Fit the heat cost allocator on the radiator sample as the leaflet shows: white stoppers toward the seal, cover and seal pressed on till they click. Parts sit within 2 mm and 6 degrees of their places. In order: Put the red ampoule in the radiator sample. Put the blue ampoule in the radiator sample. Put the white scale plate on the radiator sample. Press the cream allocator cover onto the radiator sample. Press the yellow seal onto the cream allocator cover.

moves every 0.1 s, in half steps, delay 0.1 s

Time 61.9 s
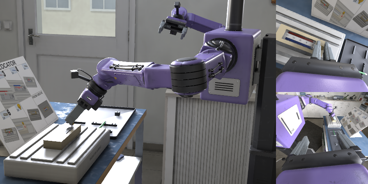C514 R538538696474532409405477519094e630548752 L443602563437578498498500600014e533550502

hold
L497520498
L497510498
L498500499
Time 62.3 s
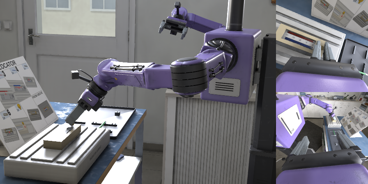C514 R537538696474532409405477519094e630548752 L444603563437578499498500600014e533550502

L500492500
L500490500
hold
hold
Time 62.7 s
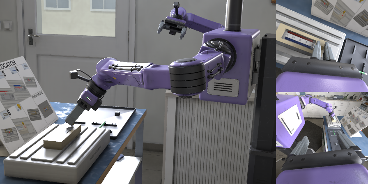C514 R536538696474532409405478519094e630548752 L443603563439579499498500600015e533550502

hold
L500490500499500502514
hold
L503496499500500500500
hold
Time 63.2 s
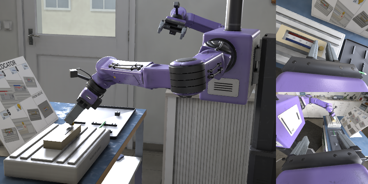C514 R537538696474532409405477519094e630548752 L443602563438578498498500600029e533550502

hold
hold
hold
hold
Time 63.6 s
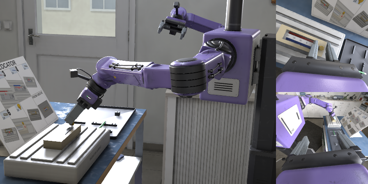C514 R537538696474532409405477519094e630548752 L444602563438579499498500600029e534550501

L502492501
L504482501
L512462501
L526442501500500500511e518500491
L546420500e529498486
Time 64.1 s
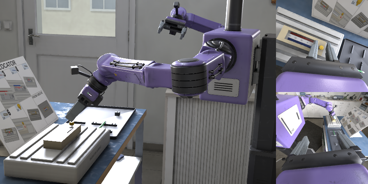C514 R537538696474532409405477519094e630548752 L445597563438578499498500600040e535550501

L563406499500500500527e539502485
L570402499
L569408501500500500527
L555428501
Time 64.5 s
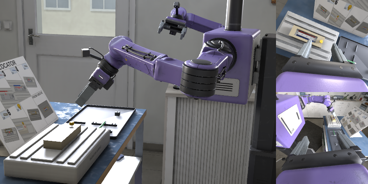C514 R537538696474532409405477519094e630548752 L456581563438578499498500600094e542551498

L539450500
L520472499
hold
hold
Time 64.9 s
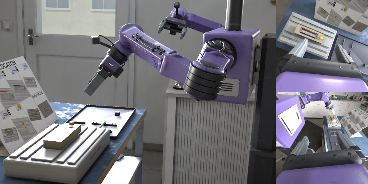C514 R537538696474532409405477519094e630548752 L461574563438578499498500600094e544552498

hold
hold
hold
hold
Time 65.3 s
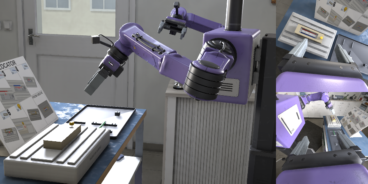C514 R537538696474532409405477519094e630548752 L461574563438578499498500600094e543552498

hold
hold
hold
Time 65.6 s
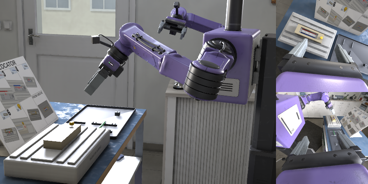C514 R537538696474532409405477519094e630548752 L461574563438578499498500600094e543552498

L502500501
done
